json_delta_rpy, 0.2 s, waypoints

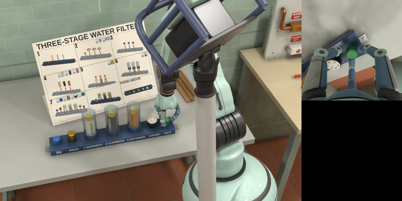R 286 -178 54, 0 0 -100, -97 26 0, 34, tips 0 -25 146, 21 13 146, -21 13 146. Base. Camera -335 944 1266, 40 -64 -65, -85 -53 1

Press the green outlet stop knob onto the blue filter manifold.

{"arm": {"position": {"x": 0.0, "y": 0.0, "z": 10.0}, "rotation": {"roll": 0.0, "pitch": 0.1, "yaw": 0.9}, "grip": 0.46, "thumb": {"thumb_x": 0.0, "thumb_y": -17.3, "thumb_z": 0.8}, "index": {"index_x": 15.2, "index_y": 8.3, "index_z": 0.7}, "middle": {"middle_x": -15.4, "middle_y": 8.4, "middle_z": 0.4}}, "base": {"forward": -0.5, "left": 0.3, "turn_left": 0.0}}
